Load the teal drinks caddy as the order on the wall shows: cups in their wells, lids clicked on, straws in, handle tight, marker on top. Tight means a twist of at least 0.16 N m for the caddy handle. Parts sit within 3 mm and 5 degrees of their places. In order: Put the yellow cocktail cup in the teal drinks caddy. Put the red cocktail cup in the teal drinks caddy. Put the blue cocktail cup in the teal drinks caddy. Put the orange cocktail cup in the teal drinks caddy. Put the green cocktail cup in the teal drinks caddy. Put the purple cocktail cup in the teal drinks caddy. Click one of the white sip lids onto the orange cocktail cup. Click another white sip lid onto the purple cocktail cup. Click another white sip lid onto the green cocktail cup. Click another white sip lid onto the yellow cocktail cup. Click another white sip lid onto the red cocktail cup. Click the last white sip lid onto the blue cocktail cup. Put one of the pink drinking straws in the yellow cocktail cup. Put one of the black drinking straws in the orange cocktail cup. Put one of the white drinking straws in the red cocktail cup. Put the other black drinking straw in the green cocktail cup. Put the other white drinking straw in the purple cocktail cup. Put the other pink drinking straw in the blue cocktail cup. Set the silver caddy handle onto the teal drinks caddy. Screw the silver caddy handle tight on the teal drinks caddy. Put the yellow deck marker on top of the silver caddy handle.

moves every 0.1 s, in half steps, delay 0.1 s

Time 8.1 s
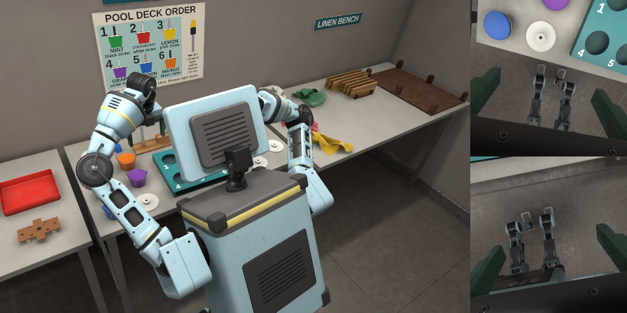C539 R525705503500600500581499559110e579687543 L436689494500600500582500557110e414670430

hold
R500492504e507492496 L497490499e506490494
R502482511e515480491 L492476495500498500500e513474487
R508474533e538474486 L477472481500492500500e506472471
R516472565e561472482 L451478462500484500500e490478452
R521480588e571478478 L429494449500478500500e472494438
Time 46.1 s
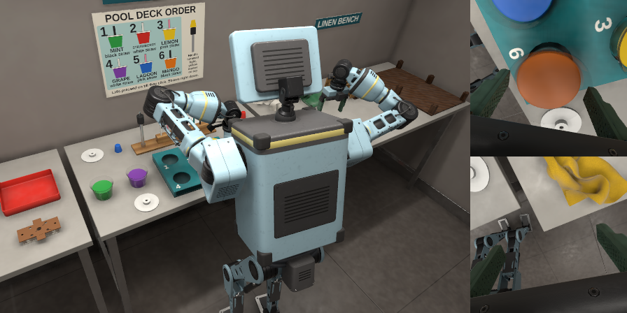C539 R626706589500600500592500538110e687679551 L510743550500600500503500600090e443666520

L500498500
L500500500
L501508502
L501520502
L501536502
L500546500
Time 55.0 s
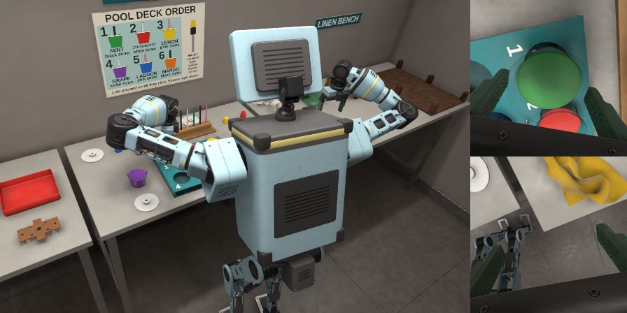C539 R626706589500600500592500538110e687679551 L445742552500600500493500600092e419672481

hold
hold
hold
L502508499
L502520496
L502536496
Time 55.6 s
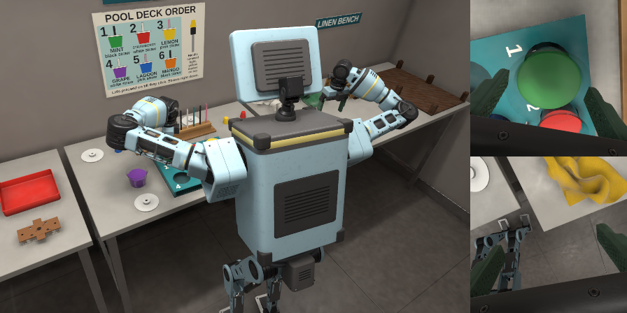C539 R626706589500600500592500538110e687679551 L445744552500600500493500600092e419673482

L502546499
L500540500
L500524500
L500510500
hold
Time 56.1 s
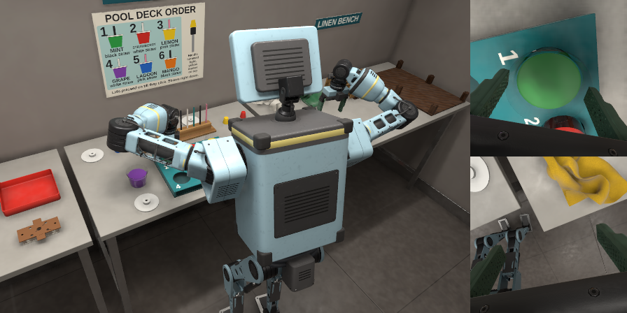C539 R626706589500600500592500538110e687679551 L445753552500600500493500600092e419677483

L499502498
hold
L499504498500500500512
hold
hold
hold
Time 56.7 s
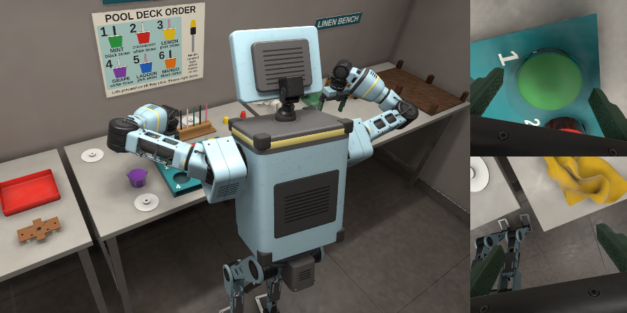C539 R626706589500600500592500538110e687679551 L445754552500600500493500600104e419677483

L501496502
L501484502
L496468498e499484491
L482452483500498500500e494480466
L467444464e489484443
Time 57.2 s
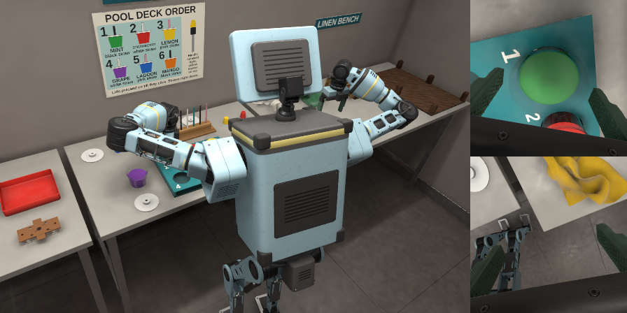C539 R626706589500600500592500538110e687679551 L444749551500600500493500600104e419675482

L446456442500498500500
L433480424500498500506
L425498419500498500500
L425508419500496500500
L426514421
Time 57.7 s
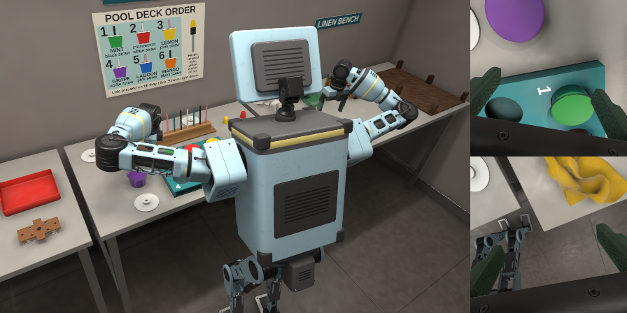C539 R626706589500600500592500538110e687679551 L428742533500600501491500600110e416677460

L433516428498498501500
L452520447
L472518470
L488512488
L498504497
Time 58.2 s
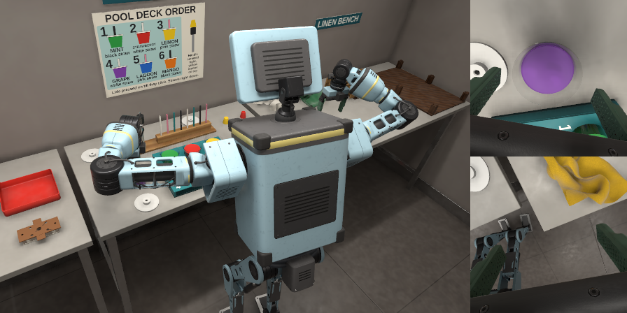C539 R626706589500600500592500538110e687679551 L415747519500600500489500599110e418684442

hold
L500500500
L500504500
L503518501
L505534501
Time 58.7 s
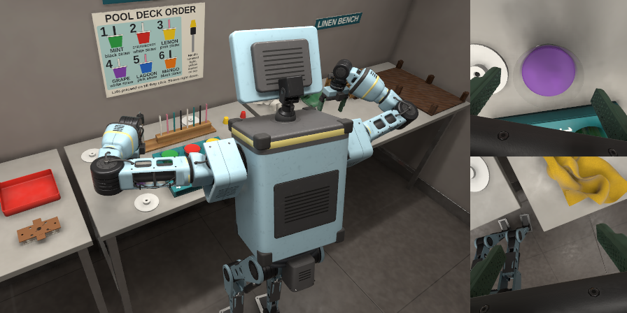C539 R626706589500600500592500538110e687679551 L415748518500600500489500599110e418685442

L503540501
L500534500
L500520500
hold
hold
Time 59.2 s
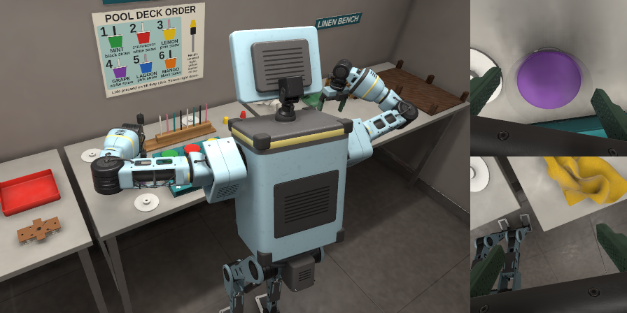C539 R626706589500600500592500538110e687679551 L416756519500600500489500599110e417685443

L500498500500500500470
hold
L500500500
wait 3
L500500500
L500492500
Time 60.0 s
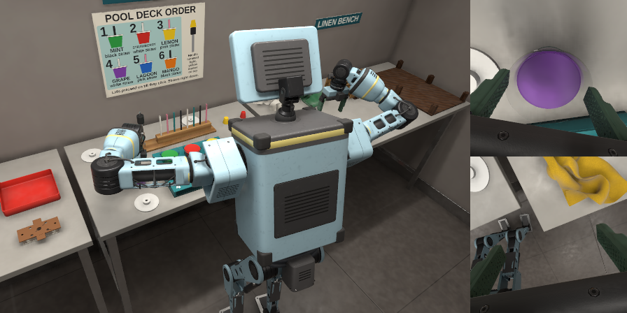C539 R626706589500600500592500538110e687679551 L416755519500600500489500599091e417685443

L503478501
L513460502
L530448503
L559450504500498500500
L583458506
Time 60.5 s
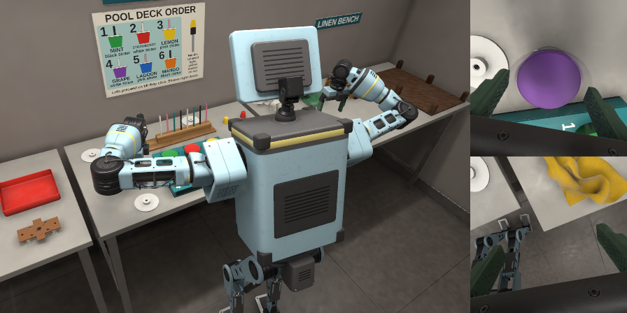C539 R626706589500600500592500538110e687679551 L420746519500600500489500599091e418685442

L598472508e495480522
L605484507e493478535
L607490507499498498500e494476544
L604498505e493480551
L590498506e496478551
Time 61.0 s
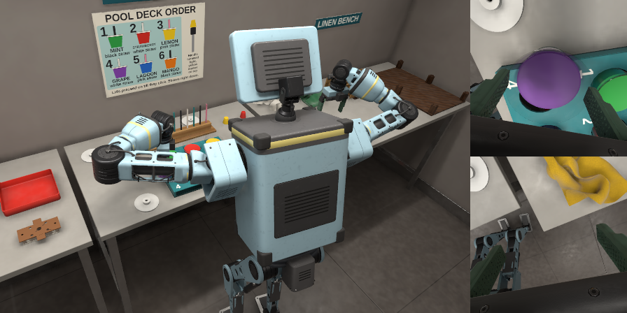C539 R626706589500600500592500538110e687679551 L448741521500600500487500599091e417680450

L573506505e497480549
L550508505e498486536
L527510502e498494520
L512506500502500499500e501498509
hold
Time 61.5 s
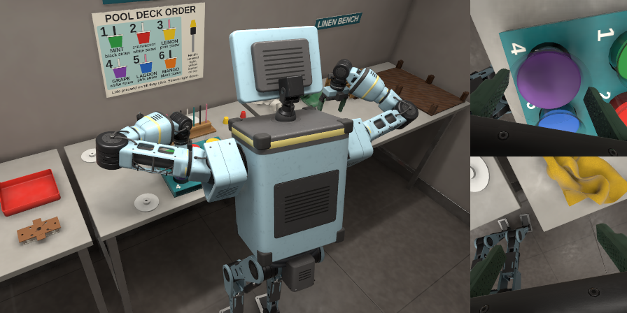C539 R626706589500600500592500538110e687679551 L462743522500600500487500599091e416676461

hold
hold
L499508503
L499520505
L499534503
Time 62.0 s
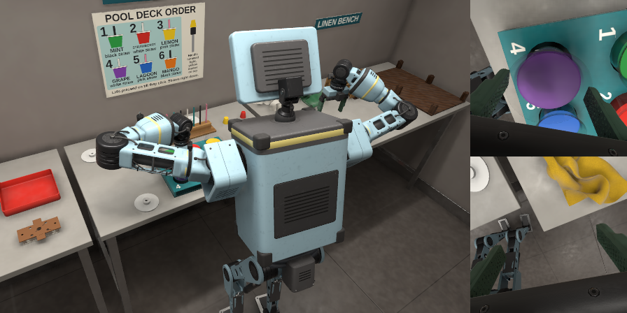C539 R626706589500600500592500538110e687680551 L462744522500600500487500599091e416676462

L500544500
L502538499
L500524500
L500512500
hold
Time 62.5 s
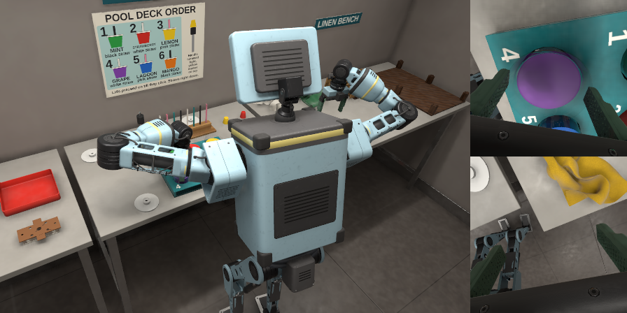C539 R626706589500600500592500538110e687680551 L462753523500600500487500599091e416679464

L500500500
hold
L500500500500500500513
hold
hold
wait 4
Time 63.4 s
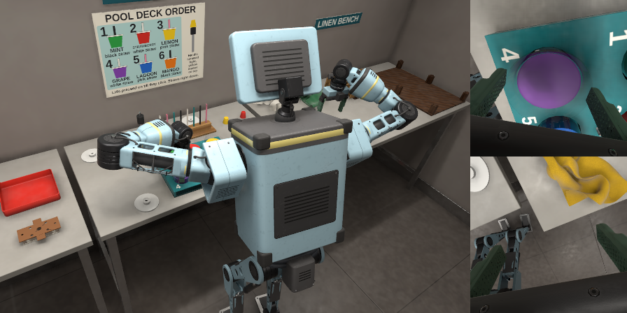C539 R626706589500600500592500538110e687680551 L462753523500600500487500599104e416679464

hold
L500498500
L500486500
L501470502
L510454505
L526444512e506468525
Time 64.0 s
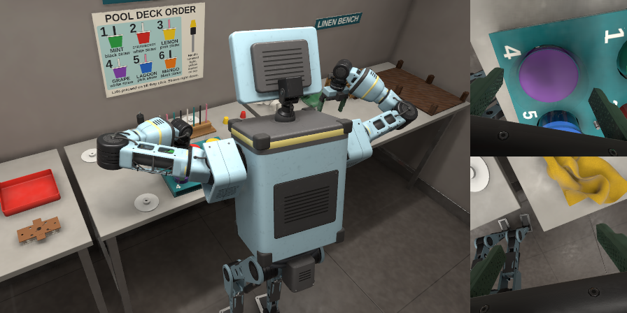C539 R626706589500600500592500538110e687680551 L462749523500600500487500599104e416679463

L556454527e512458565
L583472541e521456604
L596492547497502499500e530466622
L600500549499504498460e542472624
L601506547501502497460e554482620
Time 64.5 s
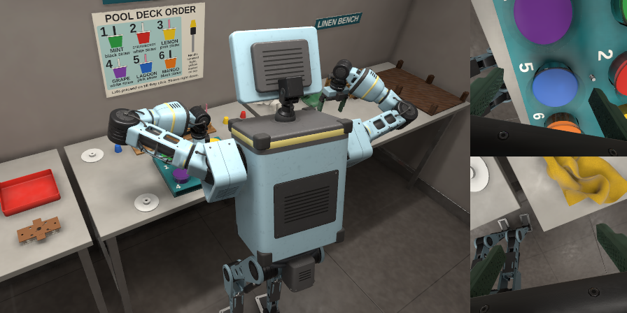C539 R626706589500600500592500538110e687679551 L481741532499600499488501599103e421669484

L599510548502502499460e562486614
L599516548500502500472e573498613
L599514548500502500500e574500600
L599516548501502497500e580506590
L599518548501502497500
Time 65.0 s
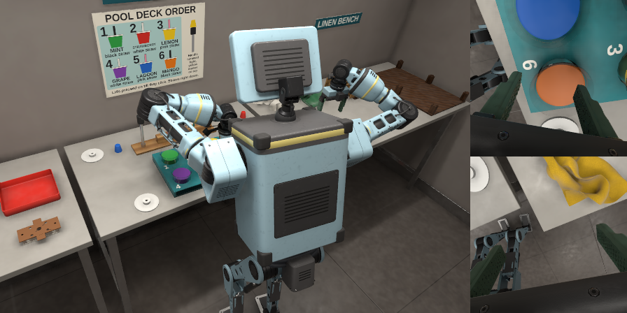C539 R626706589500600500592500538110e687679551 L509744545499600499490501599064e439666515

L599518548502502499500
L596522547502502499500
L596526547502502499500
L593530546e593524549
L587538543502502499500
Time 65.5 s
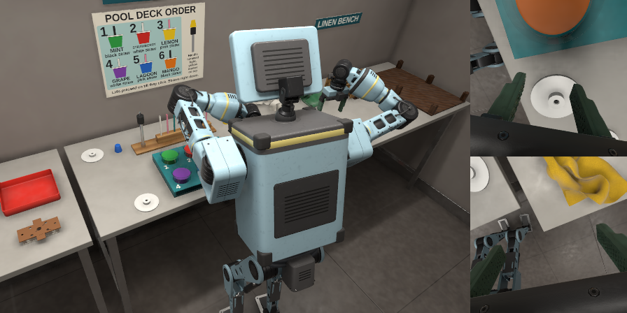C539 R626706589500600500592500538110e687679551 L535750558500600500492500600055e463671535

L574546537
L546544526500502500500
L520534514
L503520505
hold
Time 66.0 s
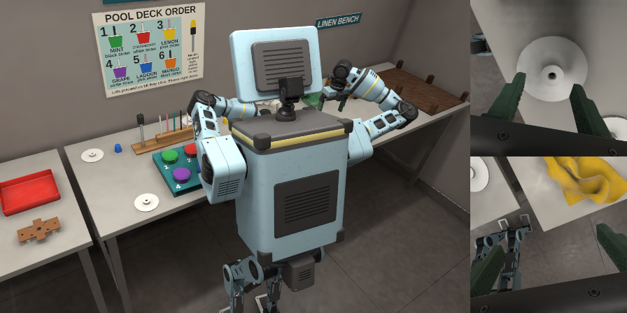C539 R626706589500600500592500538110e687679551 L549760565500600499493501600055e481680542

L498500501502500499500
hold
L498502501
L495514503
L494528506
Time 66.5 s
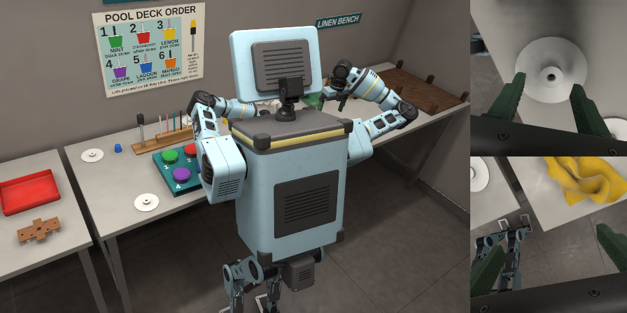C539 R626706589500600500592500538110e687679551 L549761565500600500493500600055e480680542

L496534505
L498530501
L500516500
L500506500
hold
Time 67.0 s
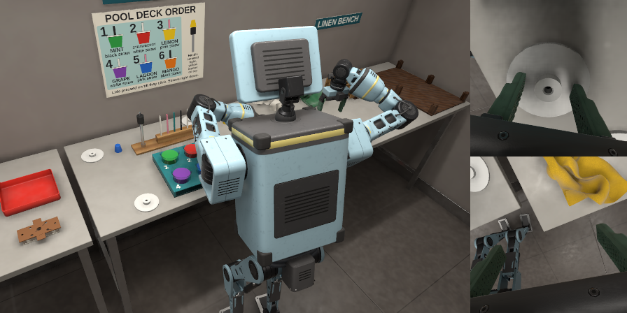C539 R626706589500600500592500538110e687679551 L548767566500600500493500600055e481684542

L500500500500500500464
hold
hold
hold
hold
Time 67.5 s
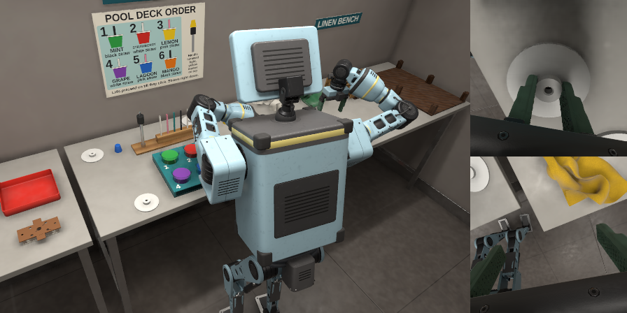C539 R626706589500600500592500538110e687679551 L548768566500600500493500600028e481684542

hold
L500498500
L500488500
L497472499
L493448497
L487428494500502500500
L469418488
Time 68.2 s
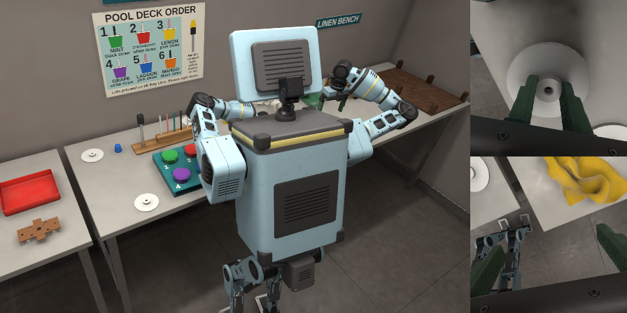C539 R626706589500600500592500538110e687679551 L547761566500600500493500600028e479681542

L451422481498502501500e448442476
L434440472498504501500
L421458466498506501500
L412476462500508500500
L409490462500506500500
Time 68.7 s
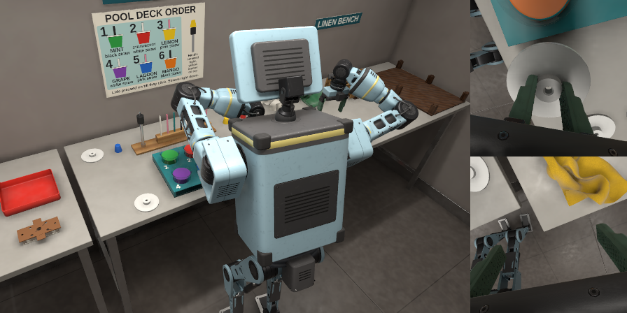C539 R626706589500600500592500538110e687679551 L533743560500600500497500600028e463668534

L413500464498506501500
L424504467498506501500
L446508477e457498463
L469512488
L488508496
